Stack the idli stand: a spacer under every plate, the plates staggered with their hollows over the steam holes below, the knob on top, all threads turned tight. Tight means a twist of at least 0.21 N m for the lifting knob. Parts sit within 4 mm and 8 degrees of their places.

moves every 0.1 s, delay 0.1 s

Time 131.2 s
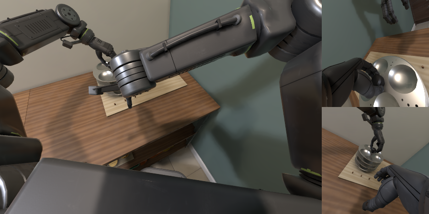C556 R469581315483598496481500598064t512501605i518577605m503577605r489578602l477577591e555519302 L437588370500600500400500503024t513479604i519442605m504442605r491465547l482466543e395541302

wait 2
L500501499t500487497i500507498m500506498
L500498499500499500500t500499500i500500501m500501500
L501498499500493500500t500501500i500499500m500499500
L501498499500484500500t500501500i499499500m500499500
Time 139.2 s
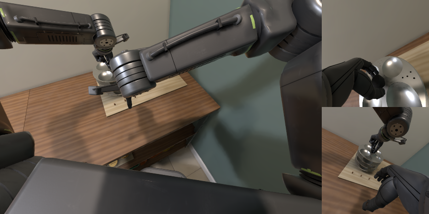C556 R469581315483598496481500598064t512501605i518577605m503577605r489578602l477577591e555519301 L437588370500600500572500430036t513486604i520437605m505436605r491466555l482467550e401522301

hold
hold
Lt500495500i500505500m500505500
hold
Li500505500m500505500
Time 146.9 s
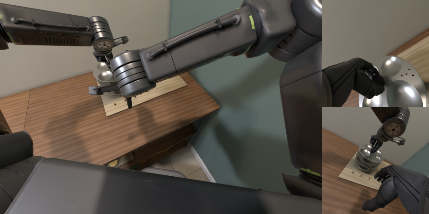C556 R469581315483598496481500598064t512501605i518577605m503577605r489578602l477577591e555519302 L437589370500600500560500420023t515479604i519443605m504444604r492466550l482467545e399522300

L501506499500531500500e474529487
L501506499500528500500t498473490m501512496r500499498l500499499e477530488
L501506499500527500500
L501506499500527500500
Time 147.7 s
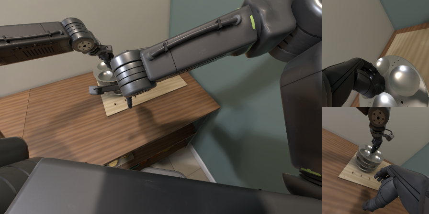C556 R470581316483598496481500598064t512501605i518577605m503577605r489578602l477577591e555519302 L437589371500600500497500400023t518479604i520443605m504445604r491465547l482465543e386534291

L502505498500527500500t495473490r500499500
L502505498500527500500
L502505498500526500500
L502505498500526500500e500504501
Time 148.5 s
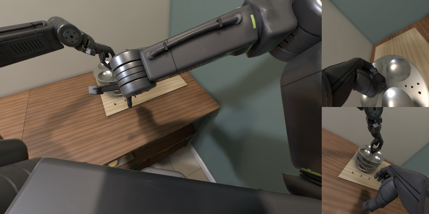C556 R470581315483598496481500598064t512501605i518577605m503577605r489578602l477577591e555519302 L437589370500600501447501415022t522479603i520442605m504446604r491464547l482465543e384537288

hold
Lt488474490
L501505498499500501500
L501505498499494501500t487474490
L501505498499486500500
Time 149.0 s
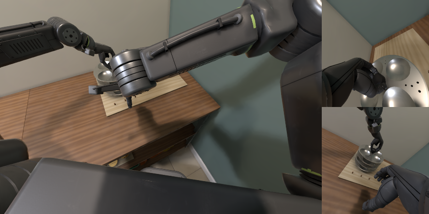C556 R469581315483598496481500598064t512501605i518577605m503577605r489578602l477577591e555519302 L437589370500600501446501416022t522479603i520442605m504446604r491464547l482465543e384537289

L501505498500481500500
L500505498500479500500t487474490i499516495
L500505499500485500500
hold
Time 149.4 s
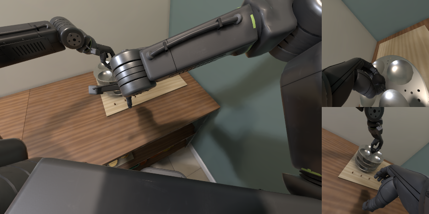C556 R469581316483598496481500598064t512501605i518577605m503577605r489578602l477577591e555519302 L437589370500600501462501407023t517479604i520442605m504444604r491464547l482465543e384536289

hold
Lt493473490i497514496
hold
hold
L499503499t496486496i499507498m500506498
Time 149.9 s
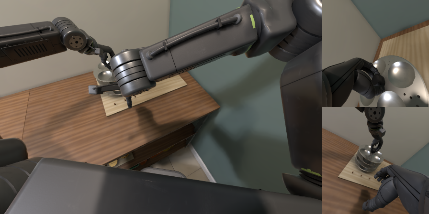C556 R469581316483598496481500598064t512501605i518577605m503577605r489578602l477577591e555519302 L437589370500600501469501405023t515480604i520443605m505444604r491464547l482465543e384536289

L499501499t501500500i501500500m500501500
L499498499t500501500i501499500m500499500
L499493499t499502500i500499500m500498500
L500483498t498501500i500498500m500497500
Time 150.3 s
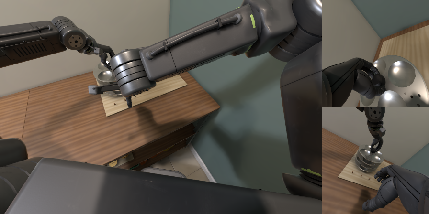C556 R469581315483598496481501598064t512501605i518577605m503577605r489578602l477577591e555519301 L437588370500600500469500405027t517482604i521441605m505443604r491464547l482465543e384536288

L501472496t499502500i500498500m500497500e501489498
L500463490t498508500i500492500m500492501r500502502l500501502
L499459482t498512501i499487500m500487501r500502503
L498459474i499489500r500502506l500502504
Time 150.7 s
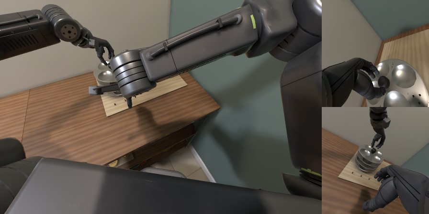C556 R470581315483598496481500598064t512501605i518577605m503577605r489578602l477577591e555519301 L436578367500600501469501405042t515489604i521433606m505435605r491466549l481466544e383533285

L497461470t498506500m501492500l500500503
L498468472
L499476478r500500502l501501502
L500485487r500500502l501501503
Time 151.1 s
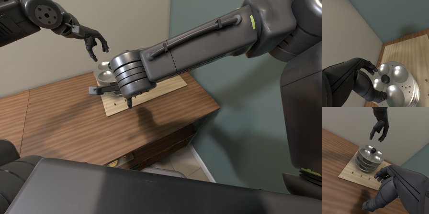C556 R470581315483598496481500598064t512501605i518577605m503577605r489578602l477577591e555519302 L436568360500600501469501405054t513494604i520427605m505427605r491466553l481466547e380533281

hold
hold
hold
hold
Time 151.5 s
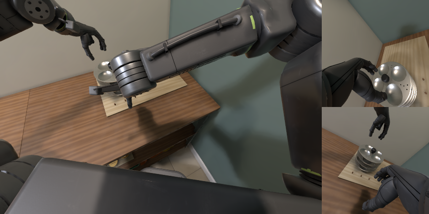C556 R470581315483598496481501598064t512501605i518577605m503577605r489578602l477577591e555519302 L435565358500600500469500405055t513495604i520427605m506427605r492466555l482467550e379533279

hold
hold
hold
hold
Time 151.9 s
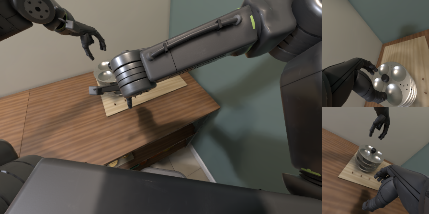C556 R470581315483598496481500598064t512501605i518577605m503577605r489578602l477577591e555519302 L435565358500600500469500405055t513495604i520427605m506427605r492466555l482467550e379533279

hold
hold
hold
hold
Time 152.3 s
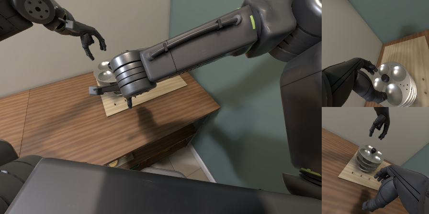C556 R470581315483598496481500598064t512501605i518577605m503577605r489578602l477577591e555519302 L435565358500600500469500405055t513495604i520427605m506427605r492466555l482467550e379533279

done
